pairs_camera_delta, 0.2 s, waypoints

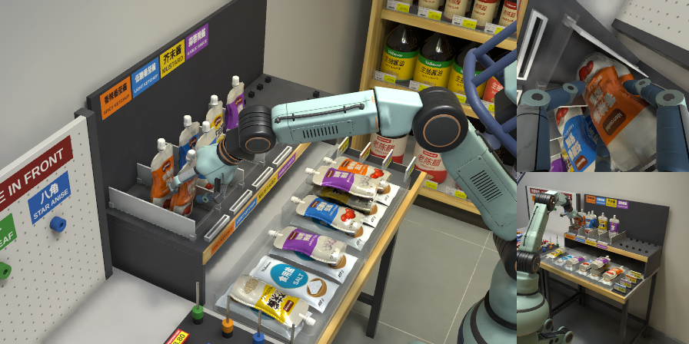R -152 32 1537, -59 46 66, -70 -70 -14, 57, tips 0 -35 147, 32 19 146, -31 19 146. Base. Camera 1214, 4 -80 -60

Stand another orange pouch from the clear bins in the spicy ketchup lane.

position x=+0 y=+0 z=+0 grip=-4 thumb thumb_x=+0 thumb_y=-1 thumb_z=+0 index index_x=-3 index_y=-2 index_z=+0 middle middle_x=+2 middle_y=-2 middle_z=+0 | base forward=+0 left=+0 turn_left=+0.0
